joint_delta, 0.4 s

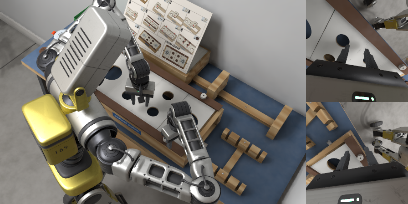R joints 92 61 -89 133 -88 91 163, 319 -204 1020, 0 0 -100, -100 0 0, 45. L joints 110 20 -108 121 -80 71 -36, 311 32 1007, 1 0 -100, -73 68 -1, 45. Torso joints 462. Base. Camera -150 -693 2208, 34 47 -81, 84 -55 3

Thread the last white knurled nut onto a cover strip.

R486400492488485486462500 L539706431608473508575500 T499 B500500500
